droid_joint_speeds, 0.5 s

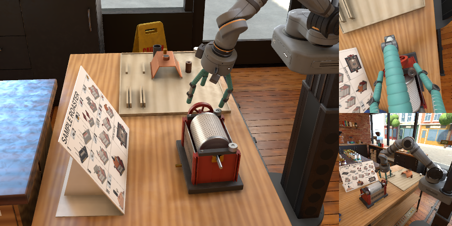R joints -91 66 42 87 -38 59 87, 486 264 177, 16 -25 -95, -89 -46 -3, 111. Torso joints 874. Base. Camera 741 1432 877, -10 -83 -54, -99 11 2

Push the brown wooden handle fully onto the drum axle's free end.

[0.13, 0.38, -0.29, 0.44, 0.33, -0.36, -0.63, 0.25, 0.000, 0.000, 0.000, 0.000]
